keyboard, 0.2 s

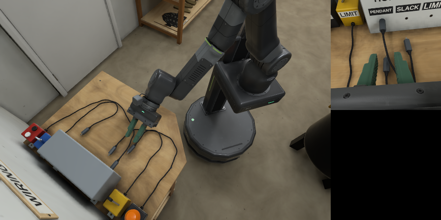R -128 652 257, -48 57 -67, -81 0 59, 26. Base. Camera 733, -1 87 49, 100 1 0

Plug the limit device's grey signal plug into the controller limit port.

> d9 f9 s20 k1 e2
